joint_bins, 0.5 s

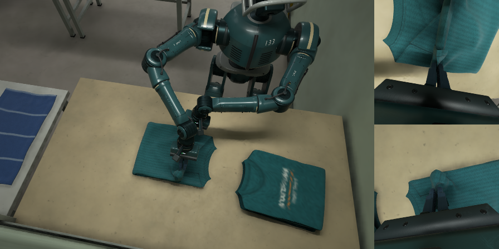R joints 101 32 -118 80 -95 55 52, 619 -204 894, 38 -1 -92, -1 -100 0, 7. L joints 85 -14 -93 66 -97 72 80, 439 -205 893, 10 -24 -97, -1 -97 24, 5. Torso joints 365. Base. Camera 965 -121 1934, -47 -9 -88, -20 98 1

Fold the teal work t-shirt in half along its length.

125 117 127 118 130 136 126 15 124 135 128 134 127 123 127 0 128 128 128 128
